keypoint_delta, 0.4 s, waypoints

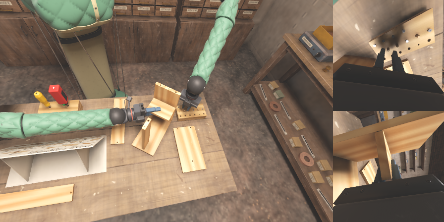R 51 710 426, 97 0 25, 0 -100 0, 16. L 221 790 506, 0 100 0, 87 0 -49, 20. Base. Camera 868, 11 85 51, 99 -13 0

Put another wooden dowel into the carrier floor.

R501501500500484501500515501 L498523499 B500500500
